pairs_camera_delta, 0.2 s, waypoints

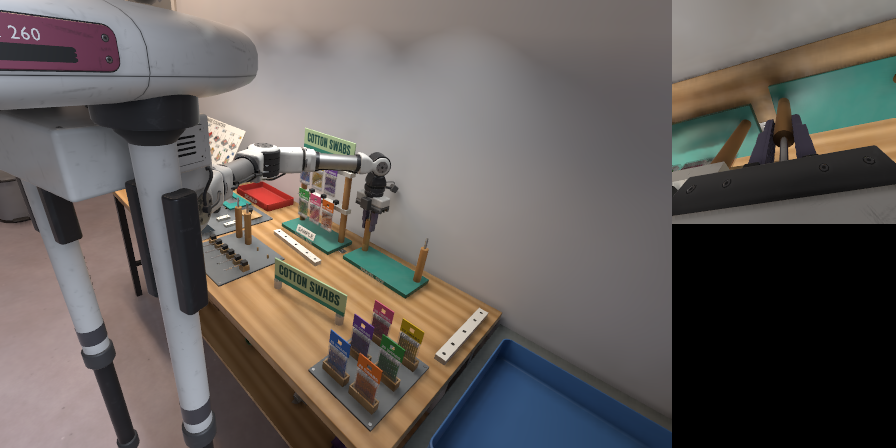R 114 8 1142, -10 89 45, 69 38 -61, 23. Base. Camera 1404, 10 -89 -45

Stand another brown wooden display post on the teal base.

position x=+0 y=+2 z=+1 rotation rx=-0.4 ry=-0.2 rz=+0.3 grip=+17 | base forward=+0 left=+0 turn_left=+0.0
